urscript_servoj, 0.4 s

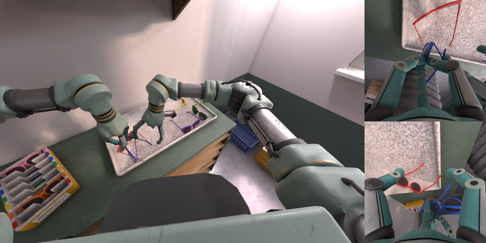R joints 82 8 -86 93 -116 90 69, 443 109 131, -11 32 -94, -97 19 18, 99, tips 0 -56 147, 48 28 147, -49 35 146. L joints 97 48 -95 129 -120 106 29, 385 202 171, -1 0 -100, 95 -30 -1, 4, tips 0 10 146, 9 -3 146, 2 -10 142. Torso joints 425. Base. Camera 104 -6 597, 65 -7 -76, -10 -99 0
servoj([1.4372, 0.1480, -1.4976, 1.6163, -2.0177, 1.5637, 1.2029]) # right
rq_move(78) # right
set_thumb([0.000, -0.056, 0.147]) # right
set_index([0.048, 0.028, 0.147]) # right
set_middle([-0.049, 0.035, 0.146]) # right
servoj([1.6916, 0.8404, -1.6523, 2.2452, -2.0889, 1.8566, 0.5070]) # left
rq_move(249) # left
set_thumb([0.000, 0.010, 0.146]) # left
set_index([0.009, -0.003, 0.146]) # left
set_middle([0.002, -0.010, 0.142]) # left
set_torso([0.425])
set_base([0.000, 0.000, 0.0000])

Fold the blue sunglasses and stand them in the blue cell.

servoj([1.4539, 0.0623, -1.5007, 1.4446, -1.9851, 1.5654, 1.1074]) # right
rq_move(74) # right
set_middle([-0.051, 0.035, 0.146]) # right
servoj([1.6905, 0.8388, -1.6507, 2.2445, -2.0919, 1.8538, 0.5115]) # left
rq_move(255) # left
set_thumb([0.001, -0.002, 0.139]) # left
set_index([-0.010, 0.006, 0.133]) # left
set_middle([0.008, 0.004, 0.135]) # left
set_base([0.000, 0.000, -0.0005])
